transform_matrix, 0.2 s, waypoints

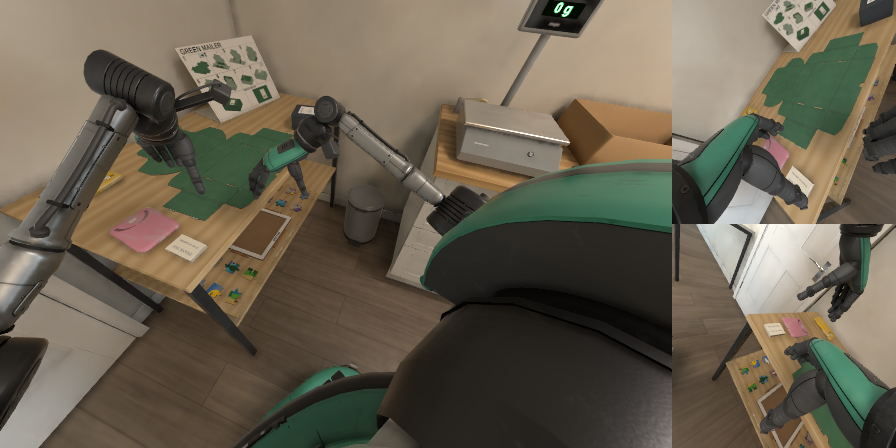R 516 -213 144, 4 9 -99, 40 91 10, 96, tips 15 -12 123, 21 106 124, 4 106 125, -13 107 122, -28 104 102. L 592 -54 216, 0 0 -100, -100 0 0, 96, tips 15 12 123, 21 -106 124, 4 -106 125, -13 -107 122, -28 -104 102. Base. Head -37 44. Camera 105 -46 521, 50 -43 -75, -60 -80 6
right matrix: -0.917 0.395 0.044 0.516 0.398 0.913 0.092 -0.213 -0.004 0.102 -0.995 0.144; gripper: 0.096; thumb: 0.015 -0.012 0.123; index: 0.021 0.106 0.124; middle: 0.004 0.106 0.125; ring: -0.013 0.107 0.122; little: -0.028 0.104 0.102
left matrix: 0.001 -1.000 0.001 0.592 -1.000 -0.001 -0.002 -0.054 0.002 -0.001 -1.000 0.216; gripper: 0.096; thumb: 0.015 0.012 0.123; index: 0.021 -0.106 0.124; middle: 0.004 -0.106 0.125; ring: -0.013 -0.107 0.122; little: -0.028 -0.104 0.102
base: 0.000 0.000 0.000
head: -0.651 0.776

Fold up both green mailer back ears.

right matrix: -0.917 0.396 0.043 0.517 0.398 0.912 0.095 -0.215 -0.001 0.104 -0.995 0.142
left matrix: 0.001 -1.000 -0.001 0.594 -1.000 -0.001 0.000 -0.057 0.000 0.001 -1.000 0.215
base: 0.010 -0.015 0.014
